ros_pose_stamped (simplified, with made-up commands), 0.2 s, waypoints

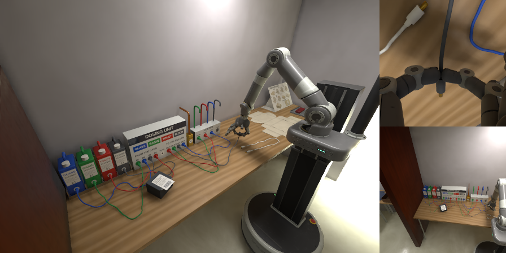R 68 -488 73, -2 -13 -99, 56 -82 10, 1, tips 0 -16 158, 30 103 173, 0 8 159, -30 95 176. Base. Camera 1124 270 841, -51 -71 -48, -81 59 -1
pose: {position: {x: 0.0680, y: -0.4882, z: 0.0735}, orientation: {x: 0.954, y: 0.292, z: -0.027, w: 0.059}}
gripper: {position: 0.0009}
thumb: {thumb_x: 0.0000, thumb_y: -0.0160, thumb_z: 0.1576}
index: {index_x: 0.0303, index_y: 0.1028, index_z: 0.1730}
middle: {middle_x: 0.0000, middle_y: 0.0082, middle_z: 0.1590}
ring: {ring_x: -0.0303, ring_y: 0.0948, ring_z: 0.1761}
base: {forward: 0.0000, left: 0.0000, turn_left: 0.000}

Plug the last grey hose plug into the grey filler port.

pose: {position: {x: 0.0798, y: -0.4839, z: 0.0707}, orientation: {x: 0.916, y: 0.393, z: -0.015, w: 0.075}}
gripper: {position: 0.0000}
thumb: {thumb_x: 0.0000, thumb_y: -0.0095, thumb_z: 0.1551}
index: {index_x: 0.0303, index_y: 0.1043, index_z: 0.1715}
middle: {middle_x: 0.0000, middle_y: -0.0002, middle_z: 0.1555}
ring: {ring_x: -0.0303, ring_y: 0.1026, ring_z: 0.1720}
